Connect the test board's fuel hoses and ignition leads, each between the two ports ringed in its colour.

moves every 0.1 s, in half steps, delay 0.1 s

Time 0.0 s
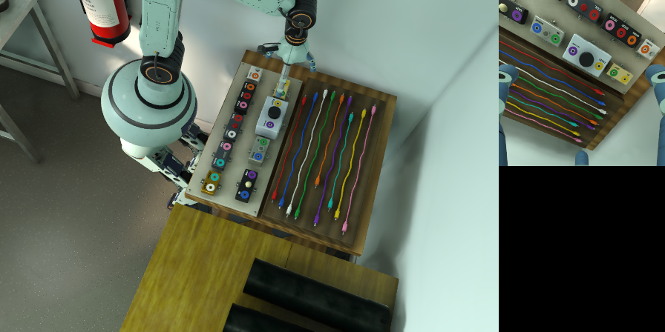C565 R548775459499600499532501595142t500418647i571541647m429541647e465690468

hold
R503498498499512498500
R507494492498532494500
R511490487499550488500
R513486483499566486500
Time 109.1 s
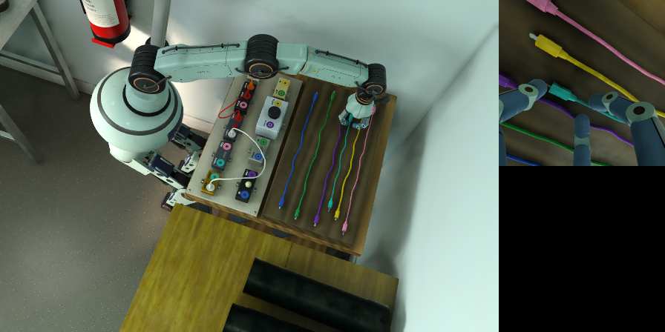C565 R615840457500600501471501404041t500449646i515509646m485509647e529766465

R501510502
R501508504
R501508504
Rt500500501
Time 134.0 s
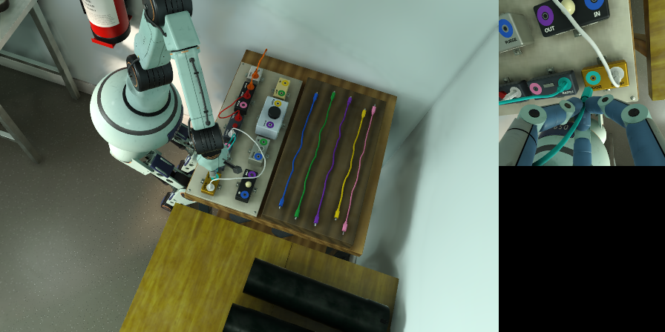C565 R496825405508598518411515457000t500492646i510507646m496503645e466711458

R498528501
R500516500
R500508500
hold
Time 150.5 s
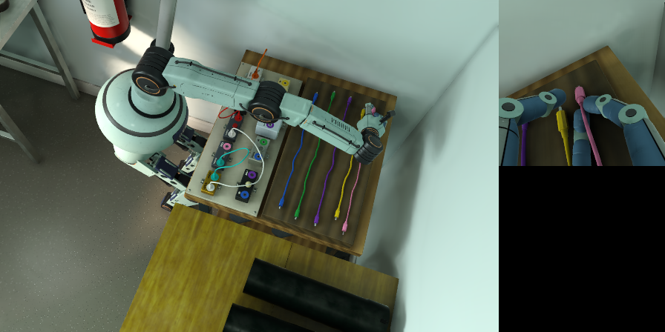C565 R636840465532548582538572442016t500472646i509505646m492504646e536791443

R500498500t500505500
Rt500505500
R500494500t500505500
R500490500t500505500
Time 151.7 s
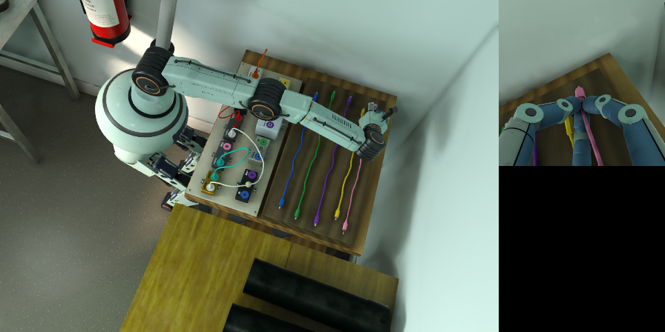C565 R636835465532548582538572442003t500490646i508505646m492504646e535787443

R455466503483502507500i496498501m504498500
R424446508473502510500t500505500i495498500m506497499
R404434511467500512500t500506500i493497499m507496499
R395430512463500514500t500507499i497499498
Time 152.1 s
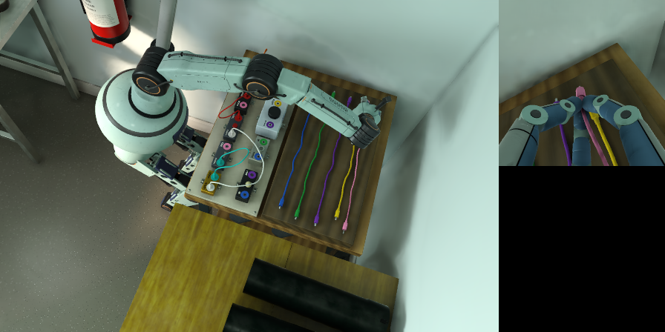C565 R624826466531561573534565432001t500492648i508504649m493504649e529764446

R391434513460500517500t500506497i492496496m508495496
R386444514460500517500t500510495i486492493m513492492
R386458514460502517500t500513493i482490490m517490489
R379470514460502517500m518490489
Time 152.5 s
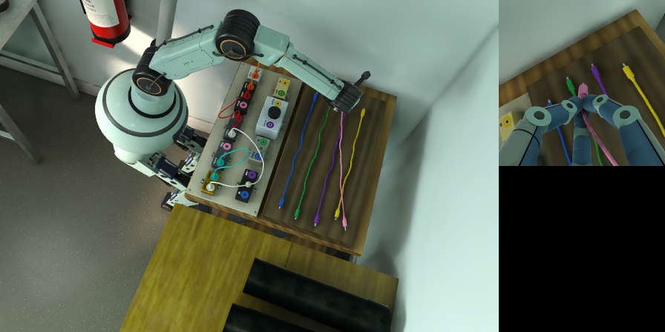C565 R600814468524581553528546416000t500493648i508504649m493504650e510733455

R376484514460500517500
R379494514461500518500m518491489
R379498514463502517500
R376498514462502516500
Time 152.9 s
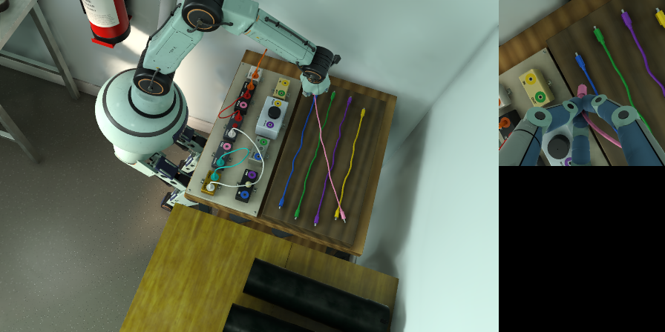C565 R573811470515595527523523406000t500494648i508503649m493502649e488716464

R375500515462502516500
R379506517468502514500
R381512520474502512500
R381522523482502509500
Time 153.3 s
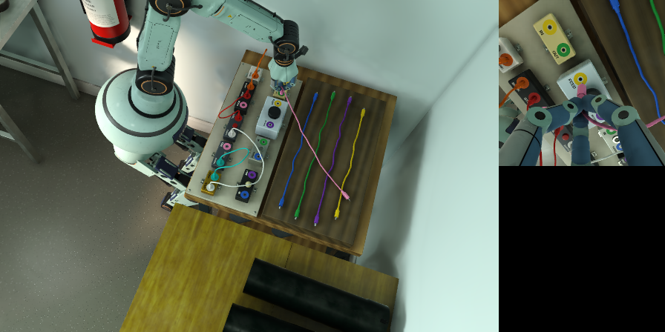C565 R546812473507600502520501402000t500494648i508503649m493502649e467709468

R383528526489500505500
R398536523
R417540516
R451542501
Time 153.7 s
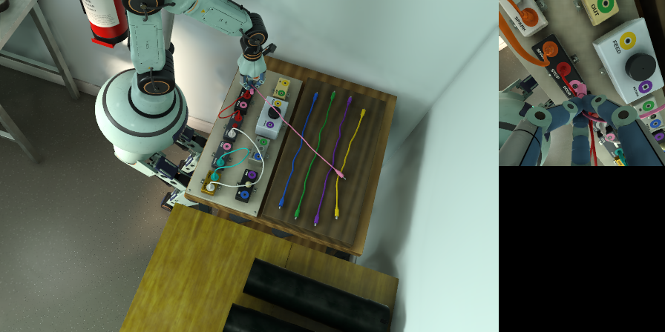C565 R522819477505600495520494402000t500494648i508503649m493502649e451707466

R483542487
R501536484
R508526487
R507514492
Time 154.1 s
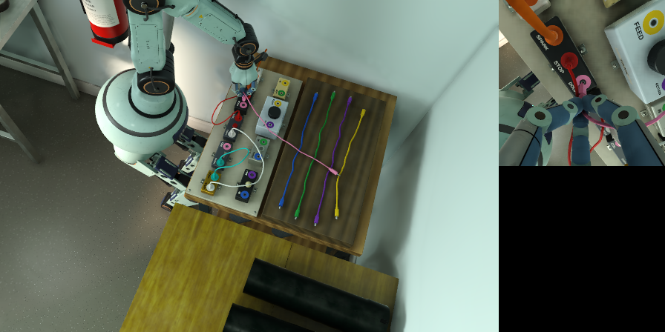C565 R518827475504600495521495402000t500494648i508503649m493502649e451707466

R505508496
hold
hold
R506500495501502514500
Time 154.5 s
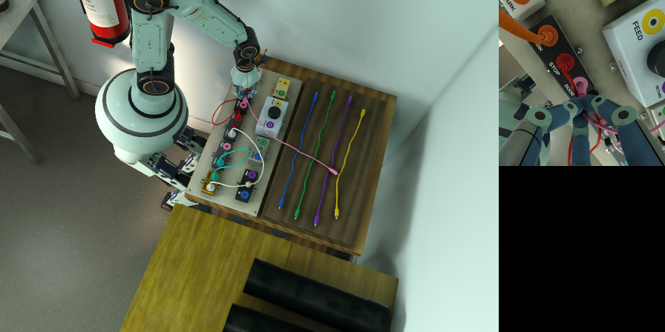C565 R519829474504600495520495402000t500494648i508503649m493502649e454707467

R511502492502502526500
R511506495503500520500
R502506499
hold
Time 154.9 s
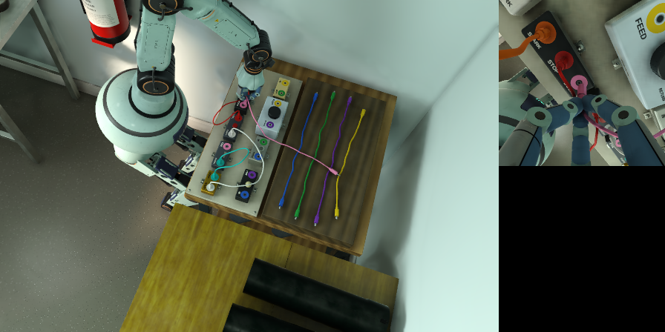C565 R521829473491600497520498402000t500494648i508503649m493502649e462708468

R497500502
R497500502
R494500505
R490500507
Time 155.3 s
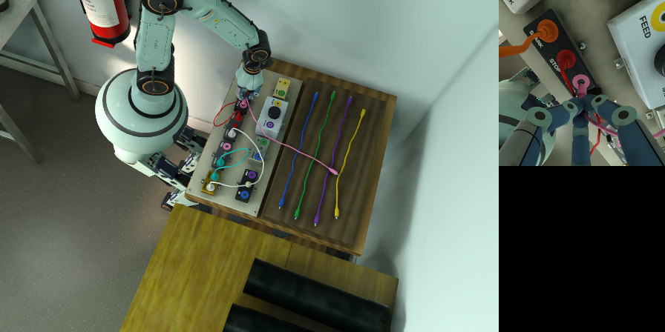C565 R520830473491600496520498402000t500494648i508503649m493502649e462708468

R490500507
R490500507
R492500506
R500498500
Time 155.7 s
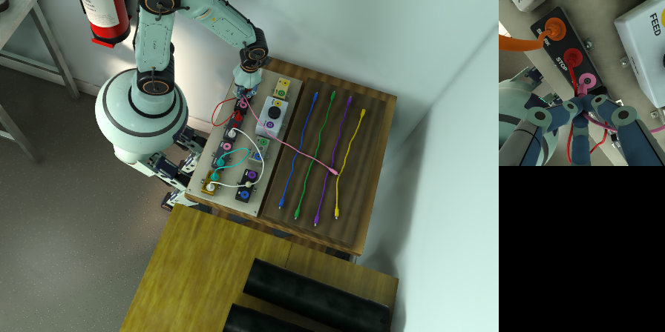C565 R518829475491600496520498402000t500494648i508503649m493502649e461708467

R508496494
R513496491
R511498492
R506500495
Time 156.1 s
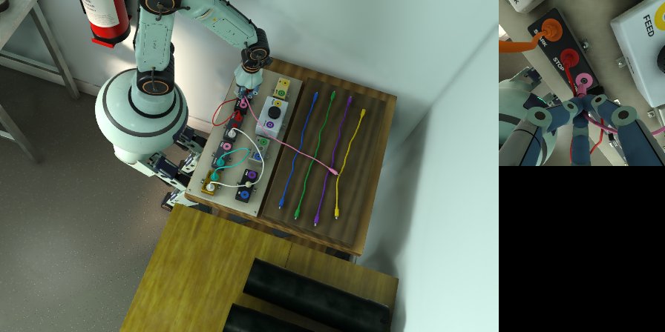C565 R519829474491600496520498402000t500494648i508503649m493502649e461708468

hold
hold
R502500503
R504500505
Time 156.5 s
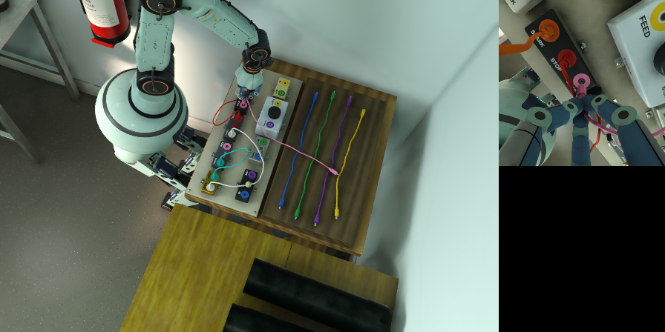C565 R520829474491600496520498402000t500494648i508503649m493502649e462708468

R501502502
R499506498
R496508498
R496510498
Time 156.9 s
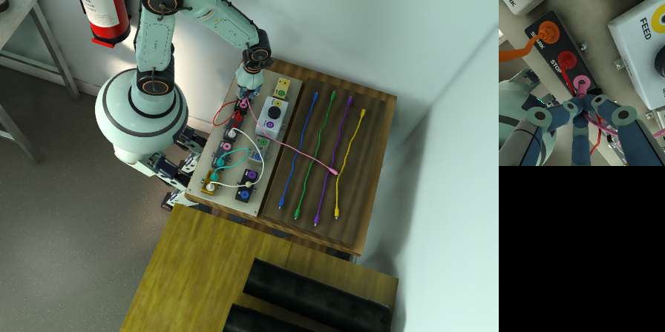C565 R520830474491600496520498402000t500494648i508503649m493502649e462708468

R498510497
R499510498
R501510502
R501510502
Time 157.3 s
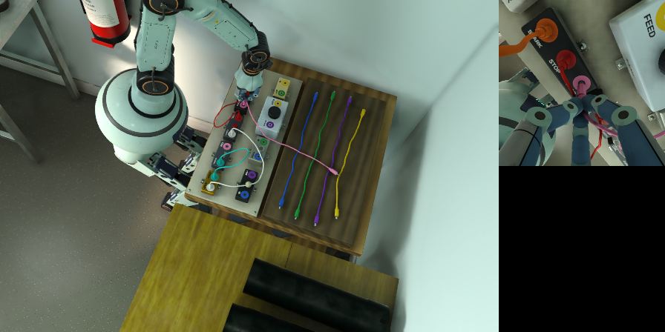C565 R519831473491600497520498402000t500494648i508503649m493502649e463708468

R501508502
hold
hold
hold
R500508500501500494500
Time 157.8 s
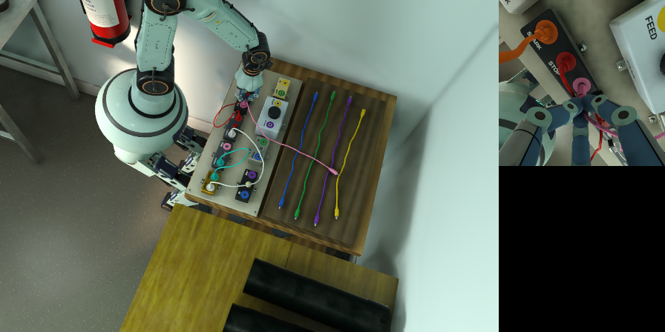C565 R520832474491600496520498402000t500494648i508503649m493502649e464708468

R497512500505500489500t500508495i487494492m513494491
R496512501505500489500t500501497i494499496m505499495
R498510501505500489500t500497499i500502498m499502497
R498516501t500496500m499502498
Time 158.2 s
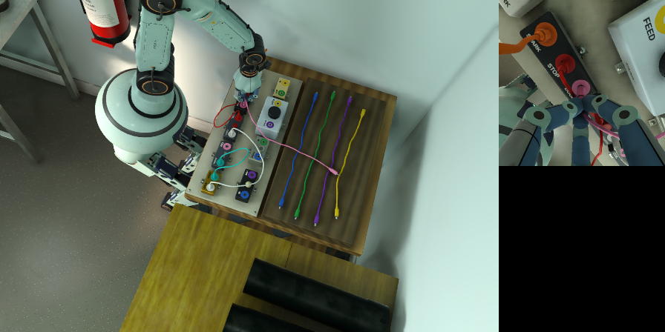C565 R520833474497600499520499402000t500494647i508503648m493503648e462708468

R500520500i501502500m499502499
R500520500t500495501m500501499
R498516501
R497512500i499500499
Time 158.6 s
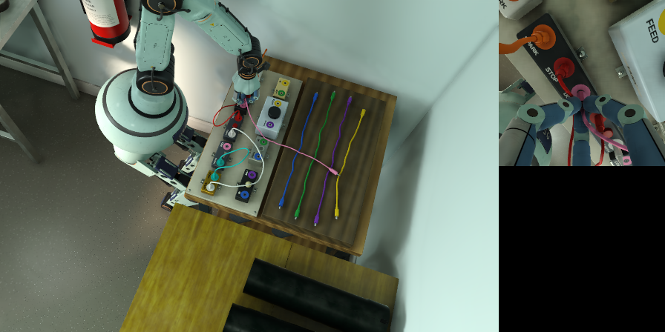C565 R520836474500600500520500402005t500490647i509505647m490505647e463708468

R497514500t500499500i498499499
R498518501t500504498i492496496m507496496
R498520501m507496497
R497522500t500505499
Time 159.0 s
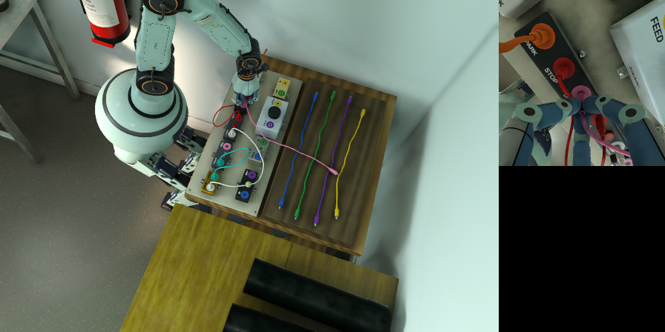C565 R519837474500600500520500402004t500490645i509505646m491505646e464708468

R496518498i493497497
R494520499
R496518498
R499504498
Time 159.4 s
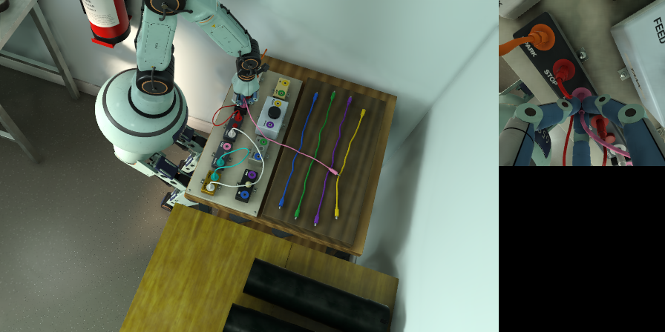C565 R519838474500600500520500402004t500490646i509504646m491505645e464708468

R502494499
R502494499
hold
R500496500t500506497i492496496m508496496
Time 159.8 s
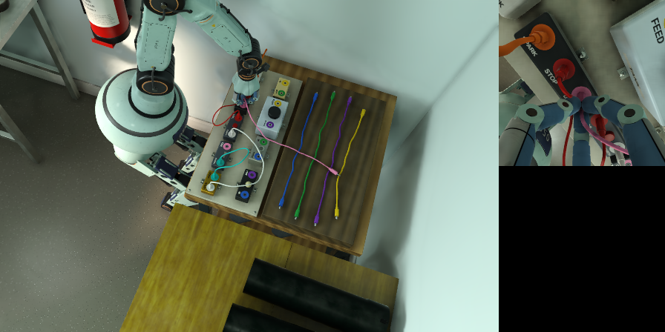C565 R520837474500600500520500402003t500490646i508504646m491505646e464708468

Rt500507496i490495495m509495495
Rt500507496
Rt500504497i494497496m506497496
Rt500497500i502502499m499501499
Rt500492500i507505500m494504500
Rt500492501i508505501m493505501
Rt500493501
Rt500495501i503502501
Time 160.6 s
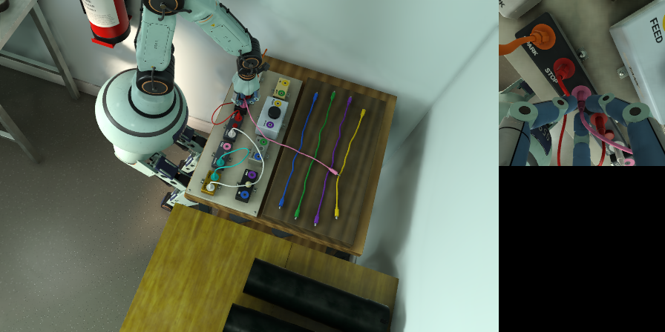C565 R520837474500600500520500402015t500484646i513508646m487508646e463708468

Rm499500500
hold
R502504499
R506508498t500501500
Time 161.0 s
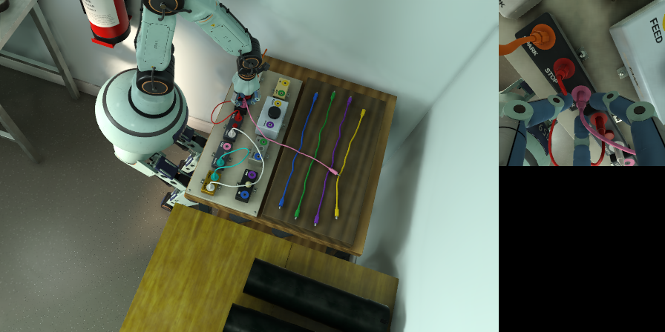C565 R520837474500600500520500402022t500480647i516509647m484509647e463708468

R515508494
R524506492
R524502492
R520500493
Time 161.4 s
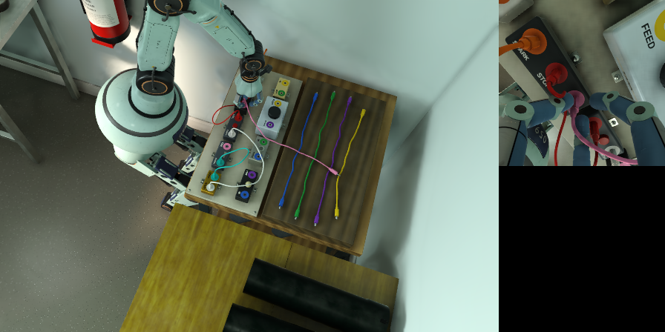C565 R523838473500600500520500402021t500481647i516509647m484509647e467709468

R512500496t500501500
hold
hold
hold
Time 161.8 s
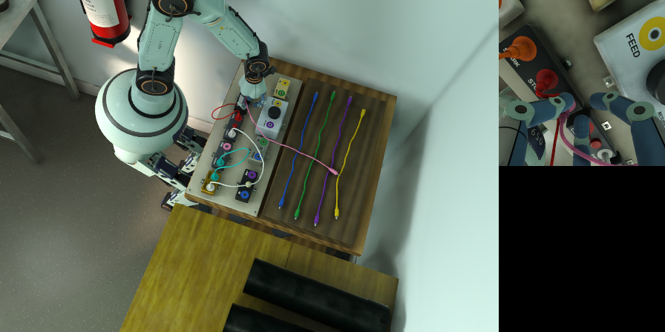C565 R525838472499600500520500402021t500481647i516509647m484509647e469709468

Rt500505500i504502500m503499500
Rt500507499i504502499m508496497
Rt500508499i504502499m508496497
Rt500509498i504503499m508495496
